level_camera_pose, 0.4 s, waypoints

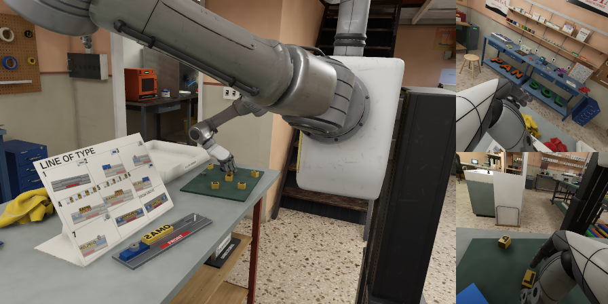R 30 504 1456, 30 91 30, 71 0 -70, 25, tips 14 22 134, 16 79 136, 7 47 80, -11 43 71. L -269 -46 825, -18 57 80, 95 -11 29, 104, tips 9 10 133, 25 -112 135, 6 -113 135, -11 -113 131. Base. Camera 542, 1 27 96, 100 -4 0
R508626614530591530571500430025t500500500i500500500m500500500r500500500 L433488456482557580595489529104t500500500i500500500m500500500r500500500 B500500500

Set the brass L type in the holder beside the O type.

R508627614529591530571500430025
